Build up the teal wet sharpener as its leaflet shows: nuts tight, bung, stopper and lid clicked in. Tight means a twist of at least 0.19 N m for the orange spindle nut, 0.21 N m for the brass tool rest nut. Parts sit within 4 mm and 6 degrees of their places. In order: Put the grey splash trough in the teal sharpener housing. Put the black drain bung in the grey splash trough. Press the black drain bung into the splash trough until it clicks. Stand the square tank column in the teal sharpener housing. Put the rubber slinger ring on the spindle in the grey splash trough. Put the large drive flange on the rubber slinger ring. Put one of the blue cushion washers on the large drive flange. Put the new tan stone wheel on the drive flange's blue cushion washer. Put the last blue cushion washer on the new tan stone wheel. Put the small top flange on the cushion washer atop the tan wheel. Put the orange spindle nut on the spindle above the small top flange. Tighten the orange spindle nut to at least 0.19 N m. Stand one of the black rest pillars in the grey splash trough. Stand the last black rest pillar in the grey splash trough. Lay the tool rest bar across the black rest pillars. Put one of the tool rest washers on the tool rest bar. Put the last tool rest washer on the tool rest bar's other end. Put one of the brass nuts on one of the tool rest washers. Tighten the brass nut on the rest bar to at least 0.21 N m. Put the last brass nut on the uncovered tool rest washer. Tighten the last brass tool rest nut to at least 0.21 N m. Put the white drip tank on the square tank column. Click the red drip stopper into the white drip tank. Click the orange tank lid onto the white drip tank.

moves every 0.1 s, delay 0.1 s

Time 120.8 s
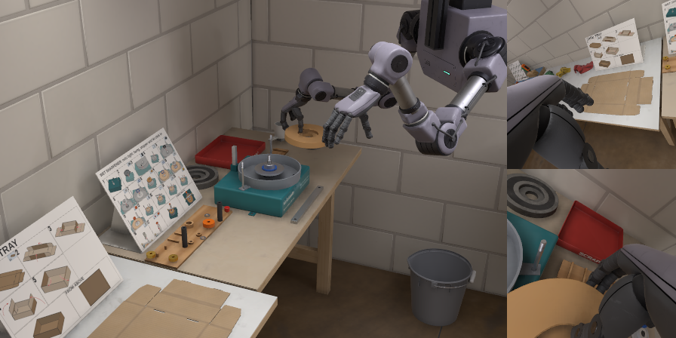C525 R532752870514598488424518562045t515514625i523574625m505573625r488543556l472540551e621724879 L558671651500600500595500531096t515512623i526395624m505394625r484394622l460398603e623686684

R482476474498509499500
R480479474497510498500
R478483475497511498500
R474486474497512498500
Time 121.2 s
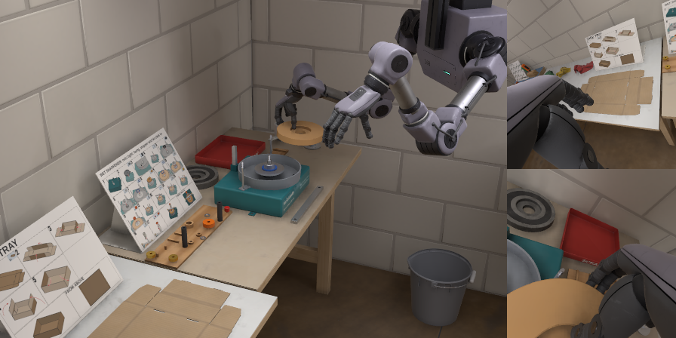C525 R523744857511598484436519574045t515514625i523574625m505573625r488543556l472540551e610726860 L558671651500600500595500531096t515512623i526395624m505394625r484394622l460398603e623686684

R472490474498512498500
R471494476498512497500
R471498477498512498500
R473502479497512498500
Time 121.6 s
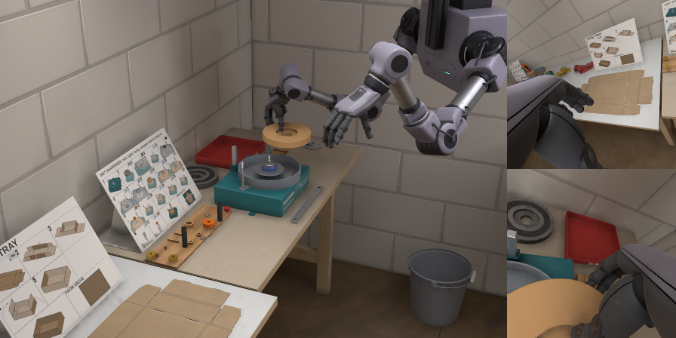C525 R513743848510598482448520583045t515514625i523574625m505573625r488543556l472540551e597721844 L558671651500600500595500531096t515512623i526395624m505394625r484394622l460398603e623686684

R476506481497512498500
R480510485497512498500
R485513490498512498500
R491515495498509499500
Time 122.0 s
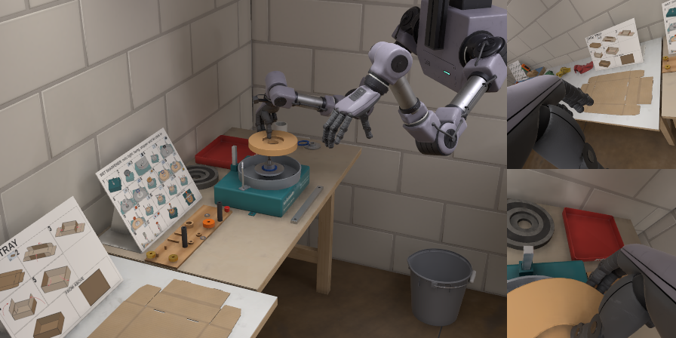C525 R505749841508598480464521591045t516514625i523574625m505573625r488543556l472540551e589715836 L558671651500600500595500531096t515512623i526395624m505394625r484394622l460398603e623686684

R496517498497505499500
R499517500
R499517501
R499514501498500500500
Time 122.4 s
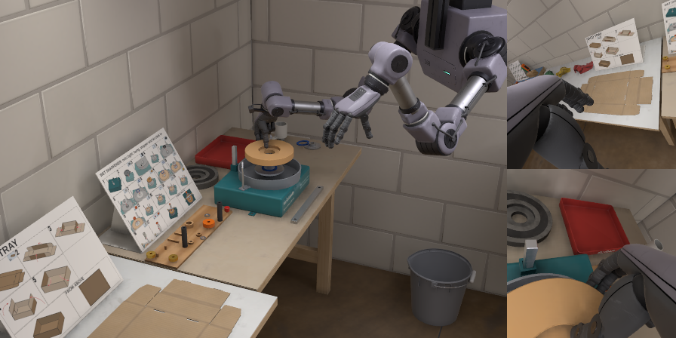C525 R504758840508598479469522592045t516514625i523574625m505573625r488543556l472540551e589715835 L558671651500600500595500531096t515512623i526395624m505394625r484394622l460398603e623686684

R499510501
R499504501
hold
R498496500
